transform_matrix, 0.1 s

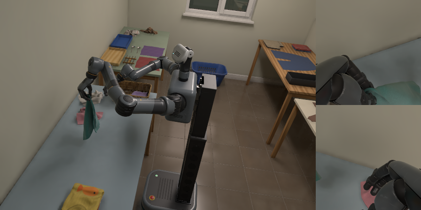R 554 -93 1067, -2 45 -89, 100 2 -1, 39, tips 16 19 124, 26 75 125, 6 75 125, -15 75 121. L 603 181 1209, -27 0 -96, -81 -54 23, 0, tips 17 -38 124, 24 -51 125, 6 -50 125, -13 -48 121. Base. Camera 62 1423 2098, 7 -82 -57, -98 -15 9
right matrix: -0.016 1.000 -0.015 0.554 0.894 0.021 0.448 -0.093 0.448 -0.006 -0.894 1.067; gripper: 0.039; thumb: 0.016 0.019 0.124; index: 0.026 0.075 0.125; middle: 0.006 0.075 0.125; ring: -0.015 0.075 0.121
left matrix: 0.521 -0.811 -0.267 0.603 -0.842 -0.540 -0.003 0.181 -0.142 0.226 -0.964 1.209; gripper: 0.000; thumb: 0.017 -0.038 0.124; index: 0.024 -0.051 0.125; middle: 0.006 -0.050 0.125; ring: -0.013 -0.048 0.121
base: 0.000 0.000 0.000

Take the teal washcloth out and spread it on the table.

right matrix: 0.048 0.999 0.021 0.553 0.879 -0.052 0.475 -0.090 0.475 -0.004 -0.880 1.066; thumb: 0.016 0.020 0.123; ring: -0.016 0.075 0.121
left matrix: 0.590 -0.782 -0.201 0.605 -0.788 -0.612 0.067 0.181 -0.176 0.119 -0.977 1.216; thumb: 0.021 -0.069 0.110; index: 0.022 -0.031 0.116; middle: 0.006 -0.040 0.120; ring: -0.012 -0.048 0.121
